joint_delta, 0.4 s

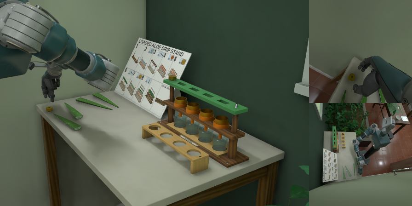R joints 55 -11 -89 81 47 -57 14, 343 347 66, 0 -1 -100, 18 98 -1, 48, tips 15 15 124, 24 78 125, 7 78 125, -10 40 66, -21 39 59. Torso joints 769. Base. Camera -314 -1049 595, 63 69 -35, 74 -67 1

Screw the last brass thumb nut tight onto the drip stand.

R469487499466487517469501t500500500i500500500r500500500l500500500 B500500500
